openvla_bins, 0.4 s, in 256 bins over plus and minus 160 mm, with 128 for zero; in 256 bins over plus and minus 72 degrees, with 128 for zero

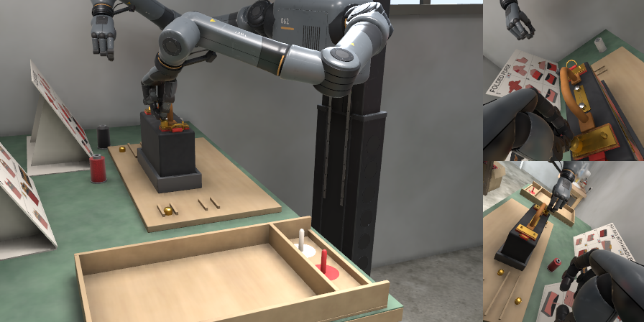R -404 -306 1623, -1 95 32, 12 32 -94, 9, tips 17 29 107, 25 64 109, 6 44 75, -13 40 67. L -194 -115 1309, -4 95 32, 59 29 -75, 0, tips 16 -45 121, 24 -53 124, 6 -50 122, -14 -42 56. Base. Camera 519, 1 -95 -32

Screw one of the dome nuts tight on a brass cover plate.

128 128 128 128 128 128 23 128 128 128 128 128 128 128 128 128 128 128 128 129 128 128 128 128 128 3 125 155 137 130 109 133 128 110 133 128 129 134 128 128 128
